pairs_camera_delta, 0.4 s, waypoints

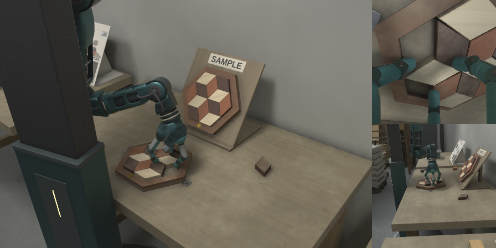R -59 109 1197, -14 76 63, -76 -49 42, 59, tips 0 -38 152, 33 19 152, -33 19 153. Base. Camera 747, -4 -86 -51

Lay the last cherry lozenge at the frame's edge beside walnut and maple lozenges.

position x=-4 y=-1 z=+2 grip=+1 thumb thumb_x=+0 thumb_y=+0 thumb_z=+0 index index_x=+0 index_y=+0 index_z=+0 middle middle_x=-1 middle_y=+1 middle_z=+0 | base forward=+0 left=+0 turn_left=+0.0
